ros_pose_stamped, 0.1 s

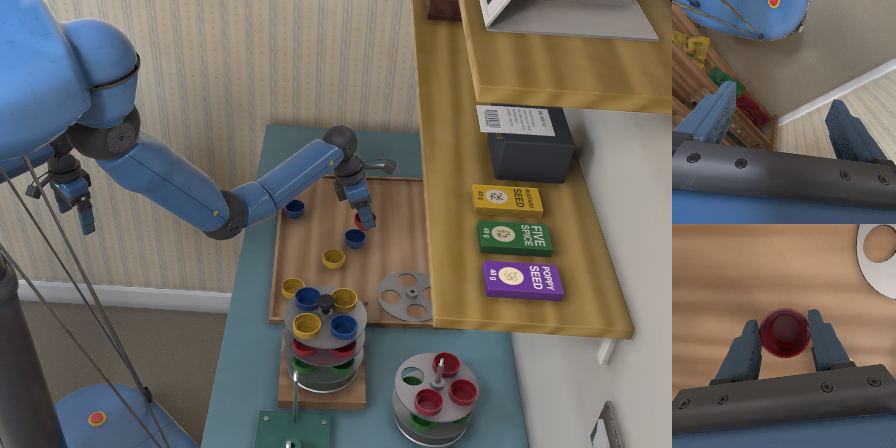R 666 -260 939, 27 -19 -94, -58 -82 0, 49. L 180 207 906, 1 0 -100, 0 100 0, 94. Base. Camera -373 -1149 2085, 55 52 -65, 71 -70 5
right_pose: {position: {x: 0.6659, y: -0.2602, z: 0.9390}, orientation: {x: 0.940, y: -0.299, z: 0.159, w: 0.049}}
right_gripper: {position: 0.0489}
left_pose: {position: {x: 0.1805, y: 0.2066, z: 0.9065}, orientation: {x: 0.001, y: 1.000, z: -0.001, w: 0.004}}
left_gripper: {position: 0.0940}
base: {forward: 0.0000, left: 0.0000, turn_left: 0.000}

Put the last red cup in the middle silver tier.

right_pose: {position: {x: 0.6359, y: -0.3039, z: 0.9497}, orientation: {x: 0.925, y: -0.343, z: 0.152, w: 0.057}}
right_gripper: {position: 0.0429}
left_pose: {position: {x: 0.1807, y: 0.2070, z: 0.9063}, orientation: {x: 0.001, y: 1.000, z: -0.001, w: 0.004}}
